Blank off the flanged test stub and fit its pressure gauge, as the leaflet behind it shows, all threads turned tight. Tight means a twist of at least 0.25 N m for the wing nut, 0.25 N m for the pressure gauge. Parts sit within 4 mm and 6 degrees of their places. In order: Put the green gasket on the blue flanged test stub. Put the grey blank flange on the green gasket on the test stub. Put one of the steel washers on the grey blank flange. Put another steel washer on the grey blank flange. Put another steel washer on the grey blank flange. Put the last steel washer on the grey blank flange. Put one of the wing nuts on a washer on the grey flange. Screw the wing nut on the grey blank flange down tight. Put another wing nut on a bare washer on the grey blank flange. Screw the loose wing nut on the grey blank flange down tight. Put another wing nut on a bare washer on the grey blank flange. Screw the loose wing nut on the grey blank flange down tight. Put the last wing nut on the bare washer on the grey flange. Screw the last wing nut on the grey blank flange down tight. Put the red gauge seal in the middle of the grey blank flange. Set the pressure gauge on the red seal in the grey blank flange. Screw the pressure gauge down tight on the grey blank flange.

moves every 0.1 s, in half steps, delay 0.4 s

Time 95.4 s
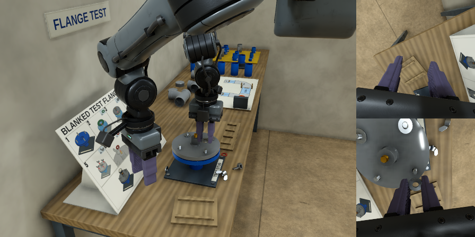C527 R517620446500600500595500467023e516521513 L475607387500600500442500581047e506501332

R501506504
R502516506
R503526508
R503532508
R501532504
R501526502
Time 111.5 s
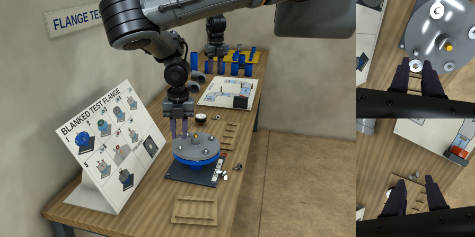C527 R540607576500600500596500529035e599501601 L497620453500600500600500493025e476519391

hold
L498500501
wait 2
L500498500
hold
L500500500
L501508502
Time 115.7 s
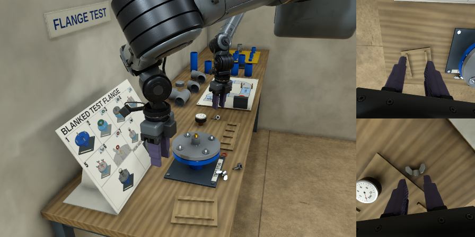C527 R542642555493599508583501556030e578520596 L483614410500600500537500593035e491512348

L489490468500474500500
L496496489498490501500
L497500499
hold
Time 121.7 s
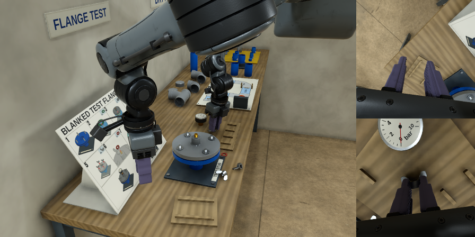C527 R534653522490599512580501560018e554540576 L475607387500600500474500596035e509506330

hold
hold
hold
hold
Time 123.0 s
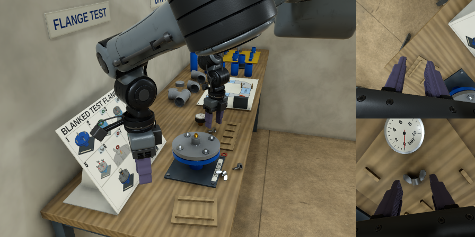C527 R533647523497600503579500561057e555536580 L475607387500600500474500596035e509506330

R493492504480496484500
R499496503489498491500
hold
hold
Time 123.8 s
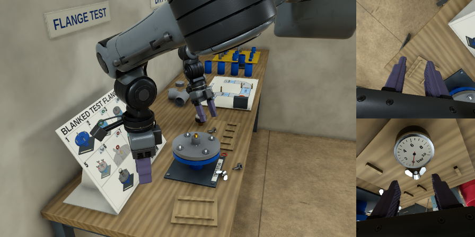C527 R529642527528590468574501567058e555531582 L475607387500600500474500596035e509506330

hold
R502502499
hold
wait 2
R503510497
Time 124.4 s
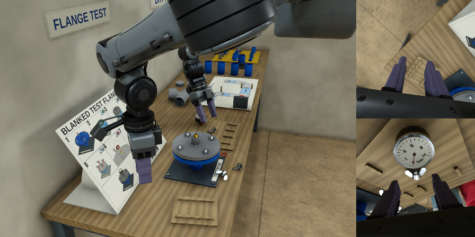C527 R529643527528591468574501567058e555531582 L475607387500600500474500596035e509506330

R508522491502498499500e490508489
R514534485501498497500
R514542485
R513538487
R509528490
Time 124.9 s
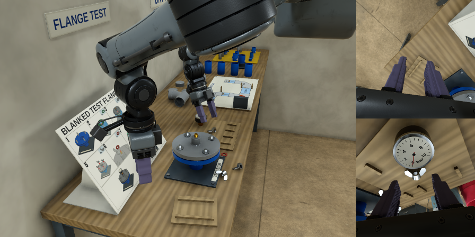C527 R530644527528591468574501567058e555532582 L475607387500600500474500596035e509506330

R505518496 L500500500
R502510499
hold
hold
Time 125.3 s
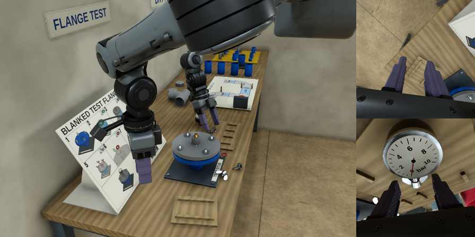C527 R533652524529590469573500568058e553536578 L475607387500600500474500596035e508506330

R500500500500500500460
R500500500500500500460
R500500500500500500460
hold
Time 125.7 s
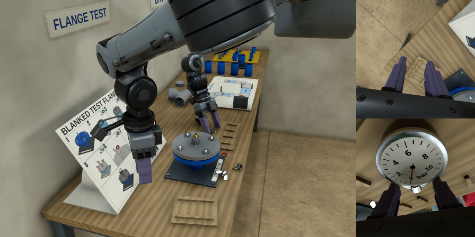C527 R533654523529590469573500568058e553538577 L475607387500600500474500596035e509506330

R500500500500500500490
R500500500500500500490
R500496500500500500490
R500490500
R500480500
R500468500
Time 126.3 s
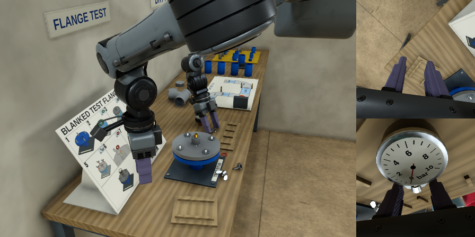C527 R533654523529590469573500568046e553538577 L475607387500600500474500596035e509506330

R500464500
R500470500
R500480500
R500492500
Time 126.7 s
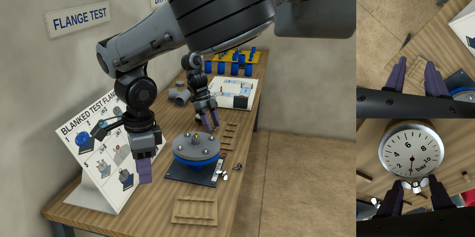C527 R533651523529590469573500568046e554537578 L475607387500600500474500596035e509506330

hold
hold
R495494491494494506500
R487488481485484518500
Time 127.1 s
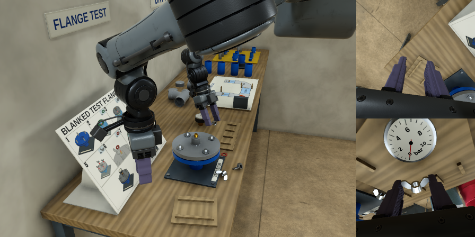C527 R533645523529590469573500568046e555533581 L475607387500600500474500596035e509506330

R478480467475474532500
R472472457467464545500
R469466447466458556500e537484527
R466464444466456562500
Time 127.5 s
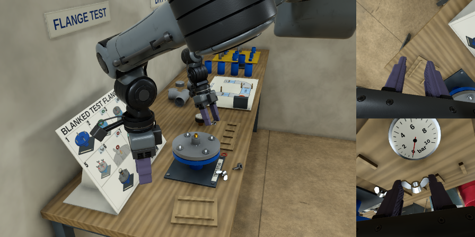C527 R533645522528590468572502569046e555533581 L475607387500600500474500596035e509506330

R463462443468456566500
R463462443474458570500
R463464441479462575500
R463464441482466576500
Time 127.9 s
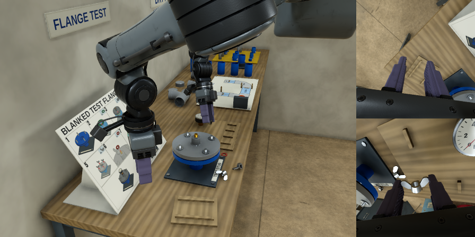C527 R527639513510588453546538580046e562530586 L475607387500600500474500596035e509506330

R463464443487468579500
R463464443492472581500e510526492
R463466441496476582500e503532484
R465468440499480583500e499542477
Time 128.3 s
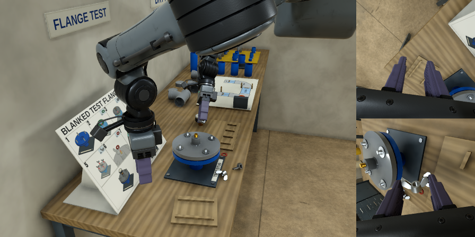C527 R518630499481573434484564575046e569531589 L475607387500600500474500596035e509506330

R466474444503486582500e496550470
R470482449506490574500e492552465
R476488462506494555500e491542467
R485496475504498537500
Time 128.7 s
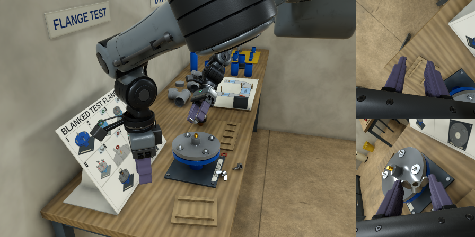C527 R510622486458551424436542564046e571536587 L475607387500600500474500596035e509506330

R494500489502500518500
R499500496
hold
hold
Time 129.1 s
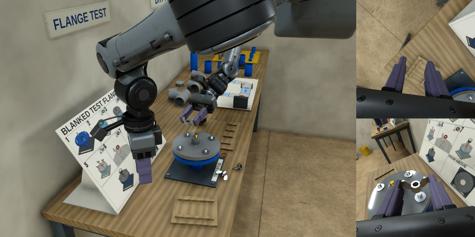C527 R504619477444530423420504560046e570546581 L475607387500600500474500596035e509506330

R499508498
R499518498
R499528498501500502500
R500534500
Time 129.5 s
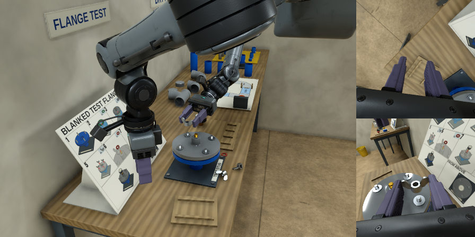C527 R504619476442527423420500560046e569548579 L475607387500600500474500596035e509506330

R502530499
R500522500
R498514501
R500508500
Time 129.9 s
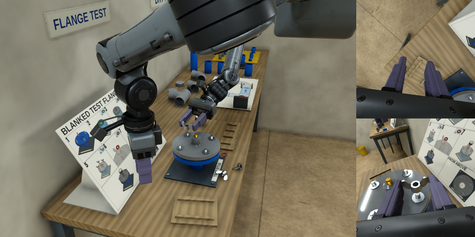C527 R503623476442527423420499560046e569550577 L475607387500600500474500596035e509506330

hold
hold
R500506500502500499511
hold
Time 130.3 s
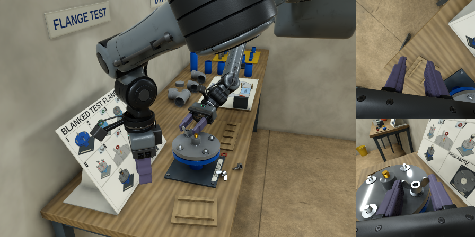C527 R504627476442526423420499560046e569553575 L475607387500600500474500596035e509506330

hold
hold
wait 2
R500494500
R500486500
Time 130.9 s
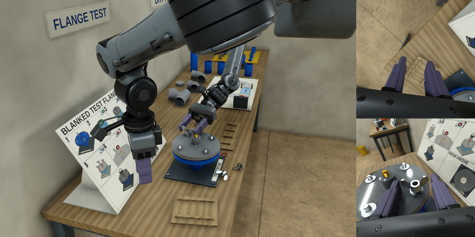C527 R504628476442527423420499560057e569554575 L475607387500600500474500596035e509506330

R500476500502500495460
R501464502507502489460
R503464503512504481460
R508474504521506469460
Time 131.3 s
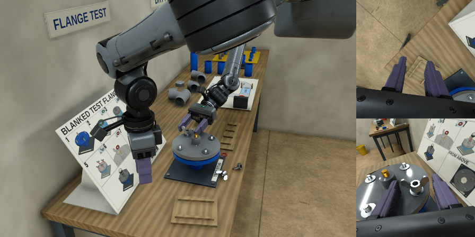C527 R503627476442527423420499560057e569553575 L475607387500600500474500596035e509506330

R508484506529508460462e470446523
R512492504531510455500e455448511
R515496506533512455500
R515498506535512454500
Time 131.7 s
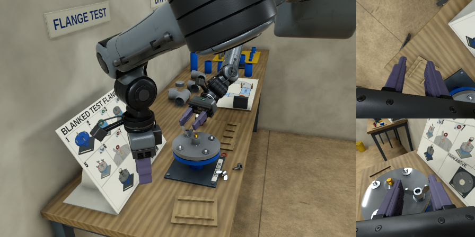C527 R504621476444536425421502561038e569547580 L475607387500600500474500596035e509506330

R515500507538514455500
R513502508538516457500
R511504507539518459500
R511508507541520460500
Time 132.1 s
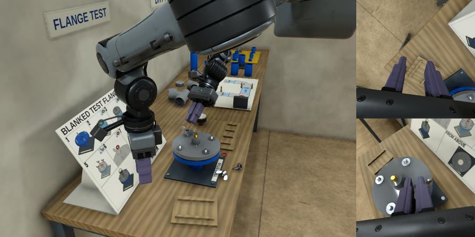C527 R507619477455567441428512568002e560537582 L475607387500600500474500596035e509506330

R510514505539520461500
R508518504537518466500
R505524502531514472500
R504532501521510482500
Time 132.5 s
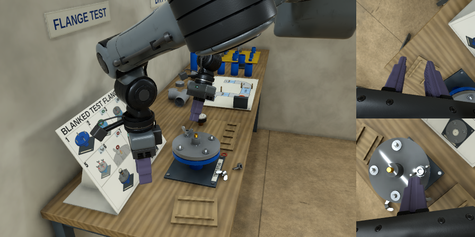C527 R510619479475591467441512580000e542530572 L475607387500600500474500596035e509506330

R504534501511506490500
R504526499
R502516499
hold
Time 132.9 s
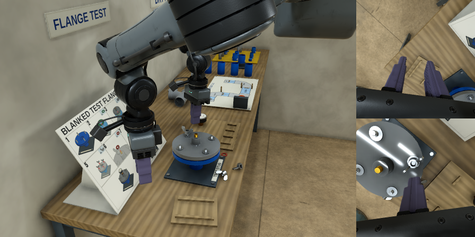C527 R511622480496600495453503588000e526529552 L475607387500600500474500596035e509506330

hold
hold
R497502467
R491502437
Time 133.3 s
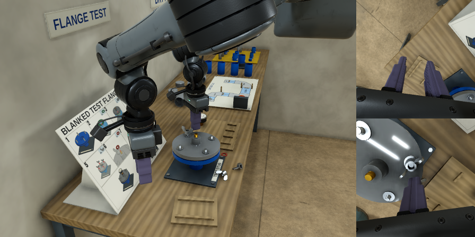C527 R512628480500600500456500590000e525531547 L475607387500600500474500596035e509506330

R467500435
R441500459
R430500494
R436500528
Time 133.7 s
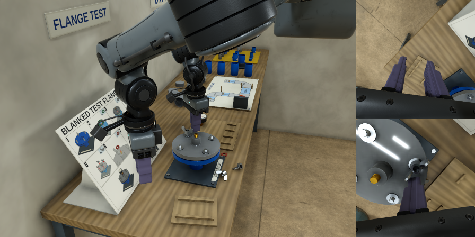C527 R511628476500600500456500590000e525532544 L475607387500600500474500596035e509506330

R465500559
R495500572e509482558
R533500565e518490564
R561500542
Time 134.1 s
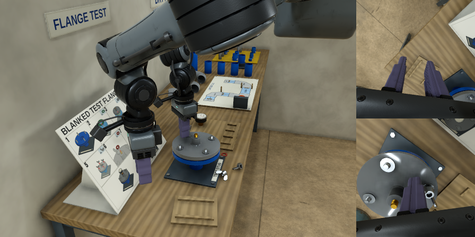C527 R499629470500600500456500590000e521532534 L475607387500600500474500596035e509506330

R573502504
R564502470
R535502441
R505502428
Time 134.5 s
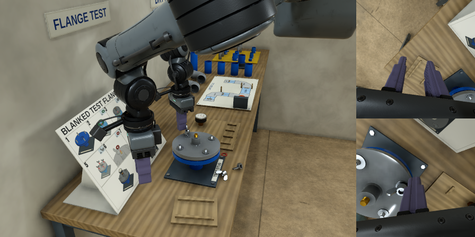C527 R501628482500600500456500590000e523529544 L475607387500600500474500596035e509506330

R468500437
R439498458
R428498495
R436500530
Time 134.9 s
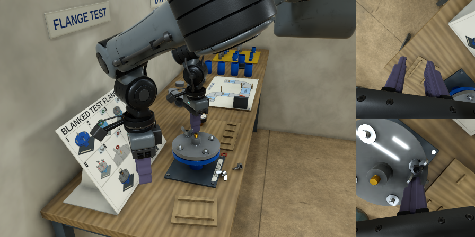C527 R511629476500600500456500590000e524532544 L475607387500600500474500596035e508506330

R466500560
R495500572
R532500563
R562502540
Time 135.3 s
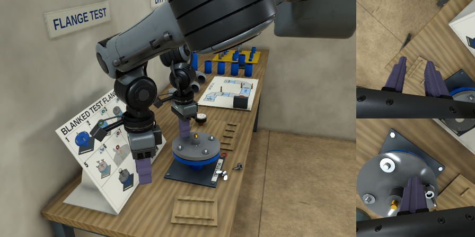C527 R501629469500600500456500590000e521531533 L475607387500600500474500596035e509506330

R573502502
R563502468
R534502440
R503502429
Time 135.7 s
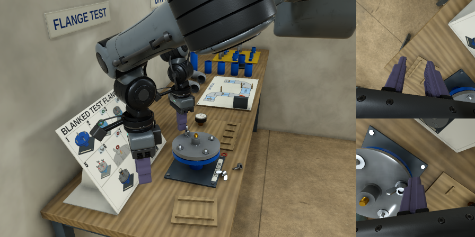C527 R501629483500600500456500590000e524529544 L475607387500600500474500596035e509506330

R466500438
R438498460
R427498498
R438500534
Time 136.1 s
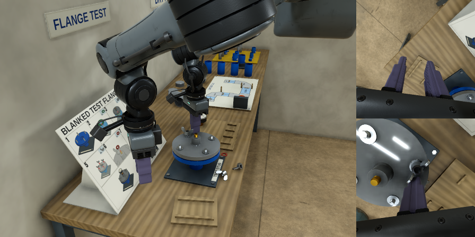C527 R511629475500600500456500590000e525532544 L475607387500600500474500596035e508506330

R468500562
R499500570
R535500560
R564502537
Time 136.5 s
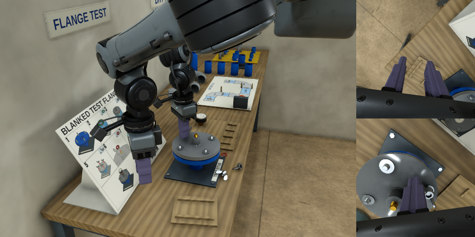C527 R499629470500600500456500590000e521532533 L475607387500600500474500596035e509506330

R573502502
R562502466e497510486
R532500438
R501500428
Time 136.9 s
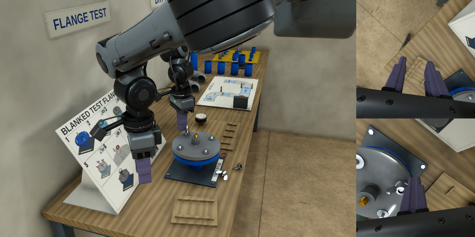C527 R501629483500600500456500590000e524530544 L475607387500600500474500596035e509506330

R464500438
R436500463
R429500501
R438500536
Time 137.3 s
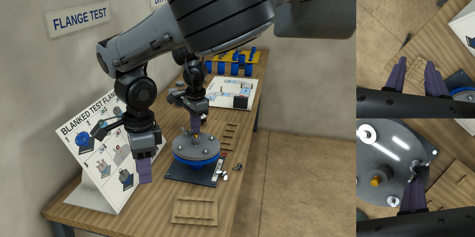C527 R511630475500600500456500590000e524532543 L475607387500600500474500596035e509506330

R469500564
R501500571
R537500559
R565502535
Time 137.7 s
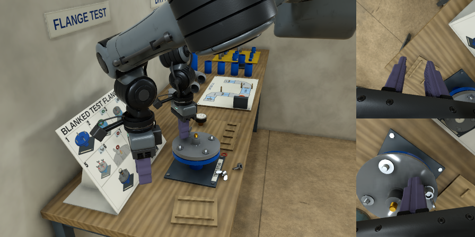C527 R499630470500600500456500590000e521532533 L475607387500600500474500596035e509506330

R573502498
R564502470
R536500471
R514500487
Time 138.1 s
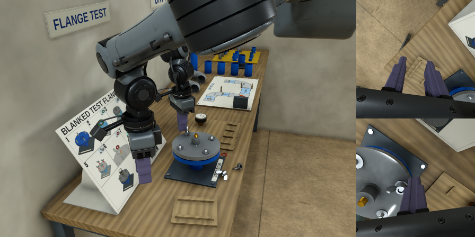C527 R501630483500600500456500590000e524530544 L475607387500600500474500596035e509506330

hold
hold
hold
hold
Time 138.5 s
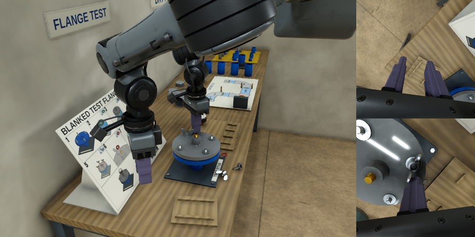C527 R512630479500600500456500590000e525532546 L475607387500600500474500596035e509506330

R500488500
R500478500500502500500
R496474499500510500500e489472499
R491474499500520500518e484462495
R485482494500532500500e489480491
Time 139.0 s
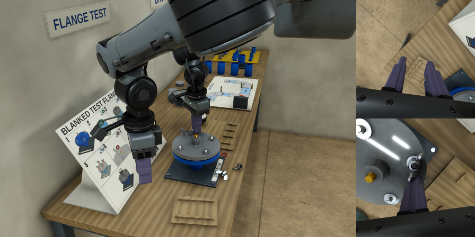C527 R512630479500600500456500590000e525533545 L475607387500600500474500596035e509506330

R481494494500540500500e491490486
R480498492500542500500e488484483
R478498493500542500500e491488486
R478500493500542500500e499506490
